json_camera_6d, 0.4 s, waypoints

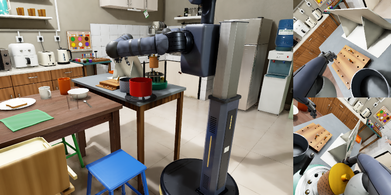R 62 -326 1588, -1 95 32, -76 -21 62, 74, tips 16 6 125, 24 99 126, 6 90 126, -10 40 58, -21 40 53. L -173 -254 1499, -1 95 32, 52 27 -81, 96, tips 15 36 106, 22 -130 107, 4 -131 109, -13 -131 104, -30 -123 86. Base. Camera 1248, 0 -95 -32
{"right": {"position": [0.062, -0.326, 1.588], "rotation": [-0.654, 0.234, -0.719, -0.756, -0.212, 0.619], "gripper": 0.074, "thumb": [0.016, 0.006, 0.125], "index": [0.024, 0.099, 0.126], "middle": [0.006, 0.090, 0.126], "ring": [-0.010, 0.040, 0.058], "little": [-0.021, 0.040, 0.053]}, "left": {"position": [-0.173, -0.254, 1.499], "rotation": [0.855, -0.158, 0.494, 0.519, 0.273, -0.810], "gripper": 0.096, "thumb": [0.015, 0.036, 0.106], "index": [0.022, -0.130, 0.107], "middle": [0.004, -0.131, 0.109], "ring": [-0.013, -0.131, 0.104], "little": [-0.030, -0.123, 0.086]}, "base": [0.000, 0.000, 0.000]}

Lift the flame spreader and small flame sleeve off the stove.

{"right": {"position": [0.062, -0.352, 1.579], "rotation": [-0.653, 0.235, -0.720, -0.757, -0.210, 0.619], "gripper": 0.058, "thumb": [0.015, 0.022, 0.124], "index": [0.024, 0.095, 0.127], "middle": [0.006, 0.079, 0.124], "ring": [-0.010, 0.041, 0.057], "little": [-0.021, 0.042, 0.051]}, "left": {"position": [-0.177, -0.263, 1.494], "rotation": [0.854, -0.158, 0.495, 0.519, 0.273, -0.810], "gripper": 0.096, "thumb": [0.015, 0.036, 0.106], "index": [0.021, -0.131, 0.107], "middle": [0.004, -0.131, 0.108], "ring": [-0.012, -0.131, 0.104], "little": [-0.031, -0.126, 0.082]}, "base": [0.000, 0.000, 0.000]}
